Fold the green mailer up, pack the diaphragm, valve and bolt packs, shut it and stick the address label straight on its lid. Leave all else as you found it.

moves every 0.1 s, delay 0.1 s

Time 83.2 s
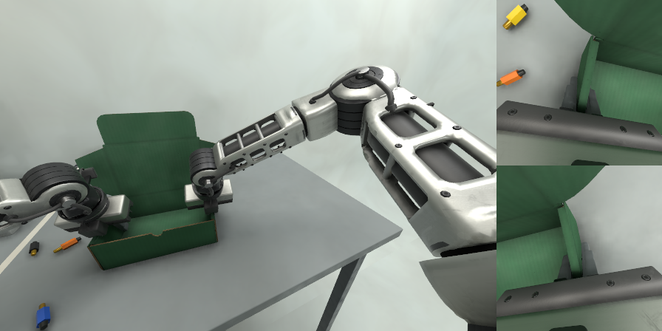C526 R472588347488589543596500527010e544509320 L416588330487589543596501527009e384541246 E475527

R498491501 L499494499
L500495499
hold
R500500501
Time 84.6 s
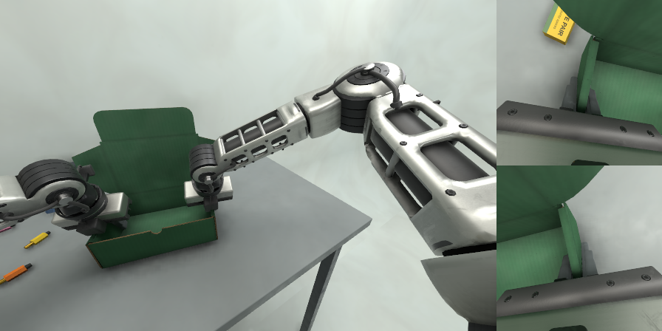C526 R472586347487589544596500527009e545507319 L416586330487589544596500528009e384540245 E475527

B509499425
R500500500 B509500422
B509500420
B509499419
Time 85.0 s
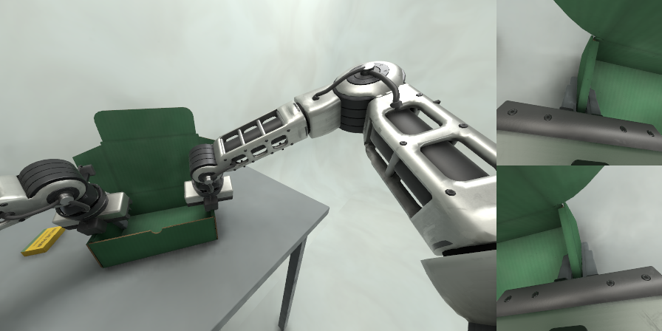C526 R472586347488589544596500527009e545507319 L416586330487589544596500527009e384540246 E475527

B510499420
L501500500 B510499422
B509500426
B508499432
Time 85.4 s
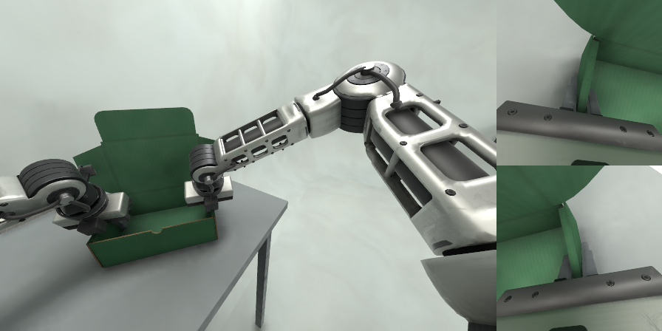C526 R472586347488589544596500527009e547507319 L416587330487589544596500527009e384540249 E475527

B507499439
L500500499 B506500447
B505500456
B504500466
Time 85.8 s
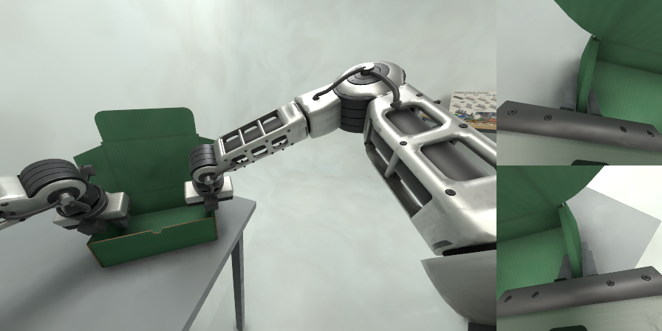C526 R472586347488589544596500527009e546507319 L416586330487589544596501527009e384540248 E475527

R499499500 L500500499 B503500476
B502500487
R498499500 L499500498
hold
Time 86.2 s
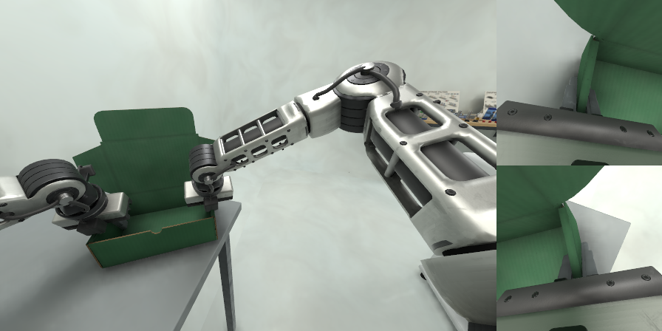C526 R472586347488589545596500527009e545507319 L416586330487589544596500527009e384540245 E475527

hold
hold
hold
R492500499500497500500 L494500493500497500500
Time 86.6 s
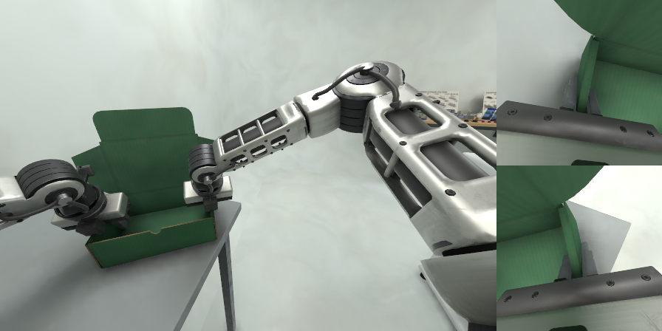C526 R472586347488589545596500527009e544507319 L416586330487589544596500528009e383540245 E475527

R483500497500493500500 L488500484500493500500
R474500495499490500500 L481500476499490500500
R468500494499489500500 L478500472499488500500
R464500494500488500500 L476501471499487500500
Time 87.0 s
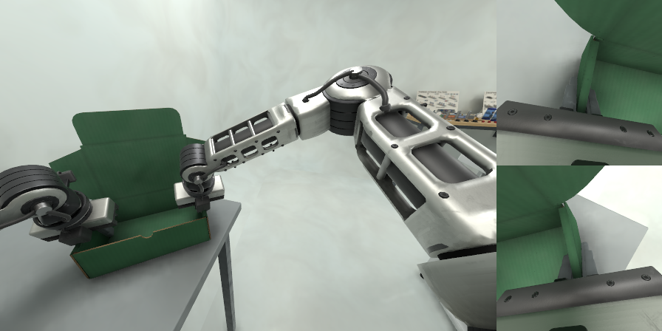C526 R462586345482589541592500540009e539509320 L409586321482589541591500541009e379540238 E475527

R463501493500488501500 L477501470500487500500
R462500493500487501500 L477501470500487500500
R463501492501488501500 L478501471500488500500
R470503493501490501500 L482504477500491500500
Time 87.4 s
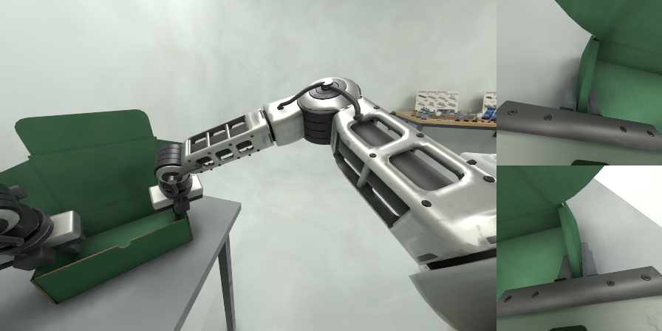C526 R446586342474589537582500557009e528514319 L398587308474589538582500557009e375540226 E475527

R478505495501493501500 L488506484500493500500
R488506498 L494507492
R495505499 L498507497
R499504500
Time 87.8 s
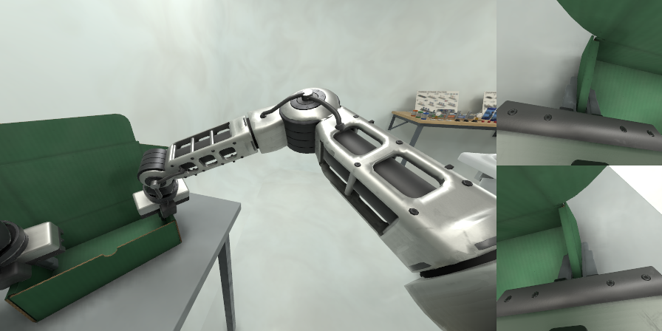C526 R440588341472589536578500562009e524516319 L395588304472589535578500562009e374541222 E475527

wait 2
E507500
E528503
E560506
E594510
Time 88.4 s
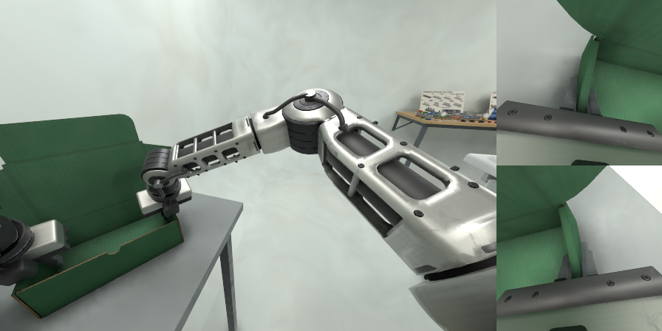C526 R444588343473589536580500560009e527516318 L397588308473589536580500560009e374541226 E477527

E621513
E638516
E643516
E635515
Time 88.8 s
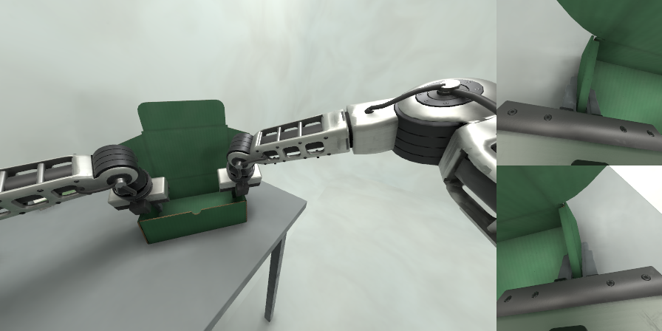C530 R510587355495589545599500511009e569515291 L452587348495589545599500511009e391540290 E507530

E613512
E581509
hold
hold
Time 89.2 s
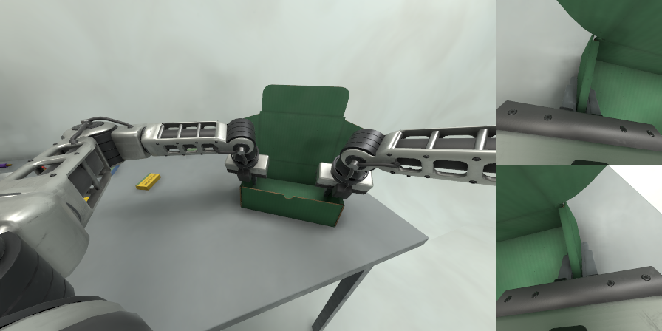C533 R567586336516589542594500465009e591514253 L511586356516589542594500465009e431538332 E534533

hold
hold
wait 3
R500500501500500500500 L500501501500500500500
hold
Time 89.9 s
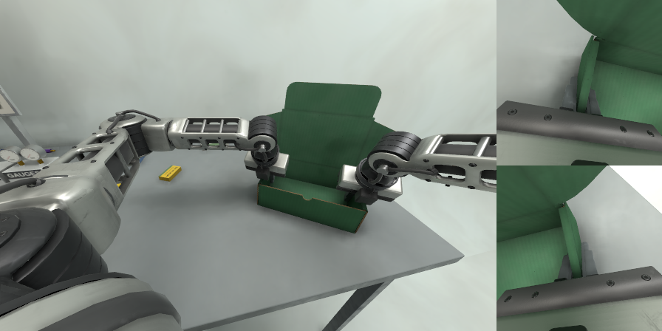C533 R571585333518589542592500461009e592514249 L517586356518589541592500461009e435538335 E536533

hold
hold
hold
R500500500500500500500 L500500500
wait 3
R500501500500500500519 L500501500500500500519
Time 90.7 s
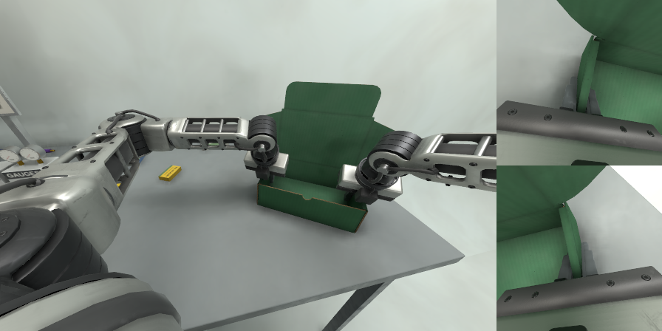C533 R571585333517589542592500461009e592514249 L517586355518589541592500462009e435538334 E536533

R500502500501501500500 L500504499
R500503499 L500506499501501500500
L500507499
R499496496 L498499496
